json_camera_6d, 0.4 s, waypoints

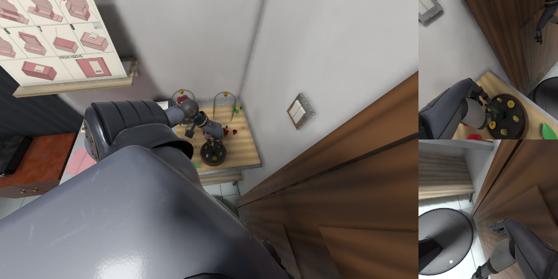R 183 473 569, -34 68 65, 60 -38 71, 96, tips 15 -12 123, 21 106 124, 4 106 125, -13 107 122, -28 104 102. L 23 20 679, -1 58 81, -99 -12 7, 9, tips 15 -30 124, 15 -64 125, 7 -43 74, -10 -40 66, -21 -39 59. Base. Head 51 60. Camera 1537, 0 -50 -87
{"right": {"position": [0.183, 0.473, 0.569], "rotation": [-0.728, -0.625, 0.281, 0.598, -0.378, 0.707], "gripper": 0.096, "thumb": [0.015, -0.012, 0.123], "index": [0.021, 0.106, 0.124], "middle": [0.004, 0.106, 0.125], "ring": [-0.013, 0.107, 0.122], "little": [-0.028, 0.104, 0.102]}, "left": {"position": [0.023, 0.020, 0.679], "rotation": [-0.134, 0.805, -0.578, -0.991, -0.117, 0.067], "gripper": 0.009, "thumb": [0.015, -0.030, 0.124], "index": [0.015, -0.064, 0.125], "middle": [0.007, -0.043, 0.074], "ring": [-0.010, -0.040, 0.066], "little": [-0.021, -0.039, 0.059]}, "base": [0.000, 0.000, 0.000], "head": [0.885, 1.051]}

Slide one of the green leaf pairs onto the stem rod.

{"right": {"position": [0.183, 0.473, 0.569], "rotation": [-0.726, -0.627, 0.282, 0.602, -0.381, 0.702], "gripper": 0.096, "thumb": [0.015, -0.012, 0.123], "index": [0.021, 0.106, 0.124], "middle": [0.004, 0.106, 0.125], "ring": [-0.013, 0.107, 0.122], "little": [-0.028, 0.104, 0.102]}, "left": {"position": [-0.007, 0.017, 0.634], "rotation": [-0.516, 0.686, -0.514, -0.855, -0.452, 0.256], "gripper": 0.011, "thumb": [0.015, -0.028, 0.124], "index": [0.015, -0.066, 0.125], "middle": [0.007, -0.043, 0.074], "ring": [-0.010, -0.040, 0.065], "little": [-0.021, -0.038, 0.059]}, "base": [0.000, 0.000, 0.000], "head": [0.883, 1.050]}
